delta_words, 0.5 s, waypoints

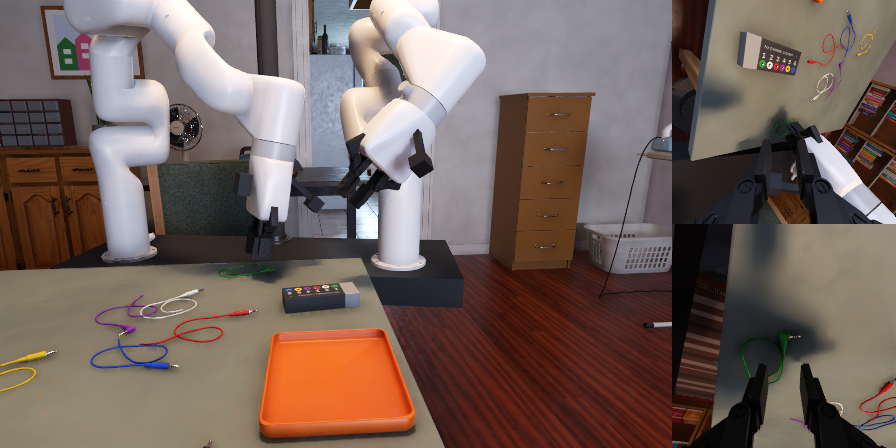R -138 217 752, -19 98 -9, 44 0 -90, 32. L 32 114 704, -64 76 -13, -66 -63 -41, 24. Camera 1074, 0 24 97, 100 1 0

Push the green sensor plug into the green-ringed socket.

R right 0 L right 10 up 17 away 16 tipnear 10 cw 11 tipleft 3
